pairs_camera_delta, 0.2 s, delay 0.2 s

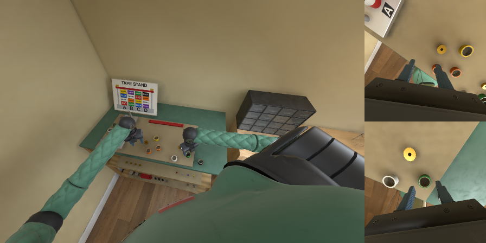R 44 208 833, -1 64 77, 87 -38 32, 52. L -310 148 843, -1 64 77, 96 -20 18, 52. Base. Camera 1659, 0 -64 -76

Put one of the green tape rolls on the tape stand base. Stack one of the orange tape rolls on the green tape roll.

R: position x=+0 y=+0 z=+0 rotation rx=+0.1 ry=+0.1 rz=+0.0 | L: position x=+58 y=+33 z=+6 rotation rx=-0.1 ry=+1.9 rz=+2.0 | base forward=+0 left=+0 turn_left=+0.0
